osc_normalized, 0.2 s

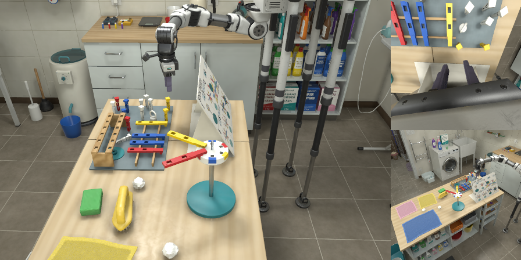R 699 413 1062, 0 0 -100, 16 -99 0, 36. Base. Camera 680 1739 1741, -6 -82 -57, -100 8 -1

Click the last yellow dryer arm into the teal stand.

[0.146, 0.044, -0.241, -0.006, 0.013, -0.132, 0.35, 0.000, 0.000, 0.000]
